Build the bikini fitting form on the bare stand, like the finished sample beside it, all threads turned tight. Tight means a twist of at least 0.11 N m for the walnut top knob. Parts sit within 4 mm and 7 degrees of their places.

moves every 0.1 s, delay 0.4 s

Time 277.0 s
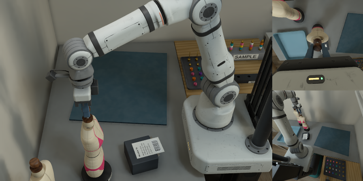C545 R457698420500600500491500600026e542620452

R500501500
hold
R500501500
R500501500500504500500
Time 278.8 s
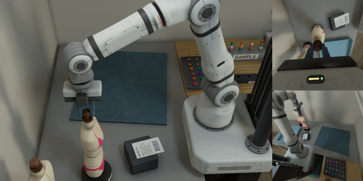C545 R457701420500600500600500493026e541620452

R498501501500558500500
R498501501500558500500
R498501501500558500500
R498500501500556500500
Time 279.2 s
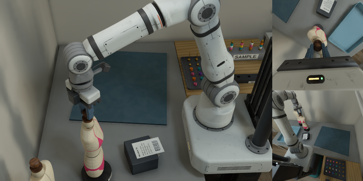C545 R457701420500600500563500422026e541620452

R498500501500543500500
R498500501500529501500
R499500501500521501500
R499500501500520501500
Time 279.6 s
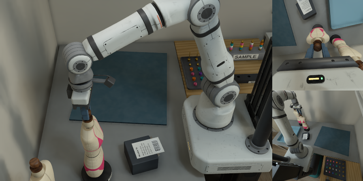C545 R457701420500600500487500401026e541621452

R498500501500519501500
R498500501500521500500
R499500501500534500500
R499499501500549501500
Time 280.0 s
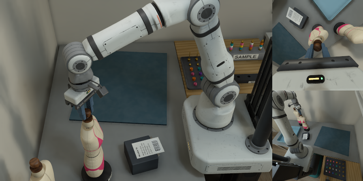C545 R457701420500600500442500419026e541620452

R499499501500556501500
R499499501500558501500
R499499501500558500500
R500499501500558500500
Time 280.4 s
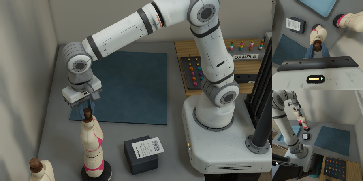C545 R457701420501600500417501443026e541620452

R500498501501558501500
R500498501501554501500
R500498501500535500500
R499498501500515500500
